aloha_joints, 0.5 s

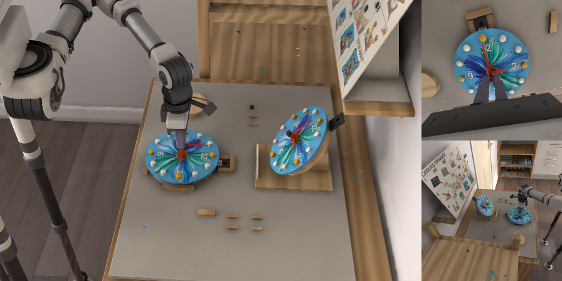R joints -82 105 95 137 83 75 -50, 560 77 95, 1 0 -100, -7 -100 0, 13. Torso joints 634. Base. Camera 658 -942 1089, -1 72 -70, 100 1 -1
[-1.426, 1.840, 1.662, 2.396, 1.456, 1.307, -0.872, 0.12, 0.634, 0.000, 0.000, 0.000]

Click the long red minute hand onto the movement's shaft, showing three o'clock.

[-1.415, 1.824, 1.704, 2.394, 1.497, 1.290, -0.881, 0.00, 0.634, 0.000, 0.000, 0.000]
